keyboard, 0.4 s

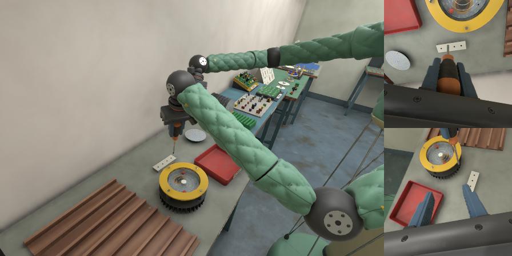R 32 392 792, -10 71 -70, -99 0 13, 50. L -22 419 625, -4 97 22, -90 6 -44, 27. Base. Camera 658, 5 53 84, 100 -9 0

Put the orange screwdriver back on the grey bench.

L> d13 f12 w24 i9 e12 j3 x27
